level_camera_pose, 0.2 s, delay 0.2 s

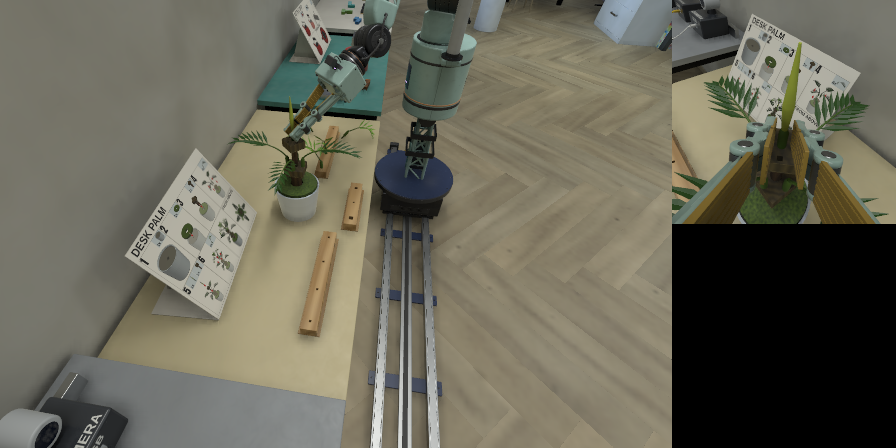R -111 539 895, -66 58 -49, -59 0 81, 20. Base. Camera 1583, 1 72 69, 100 -2 0
R472635474434558451441500581020 B500500500

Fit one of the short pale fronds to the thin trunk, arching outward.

R478630478
